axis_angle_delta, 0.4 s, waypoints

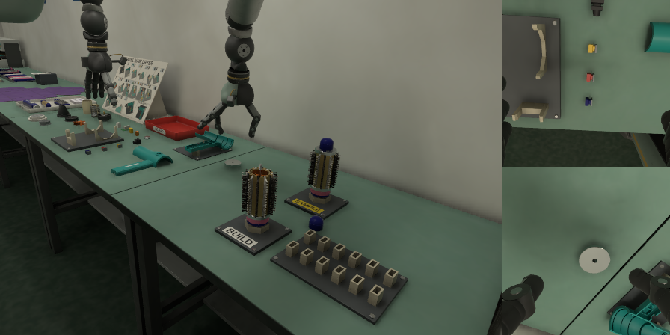R 595 -13 137, 8 11 -99, -63 78 3, 74, tips 0 -47 145, 23 102 129, 0 45 147, -23 102 130. L 402 438 182, 0 0 -100, 0 -100 0, 126, tips 0 76 145, 23 -74 147, 0 -74 147, -23 -74 147. Base. Camera -48 -697 404, 67 64 -38, 70 -71 4

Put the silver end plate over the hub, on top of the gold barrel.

right position: 2.5 3.9 -7.2; rotation: 0.09 -0.37 -0.93 8.0; gripper: 7.4; thumb: 0.0 0.0 0.0; index: 0.0 -0.1 0.1; middle: 0.0 0.0 0.0; ring: 0.0 0.0 0.0
left position: 0.0 0.0 0.0
base: 0.0 0.0 0.0
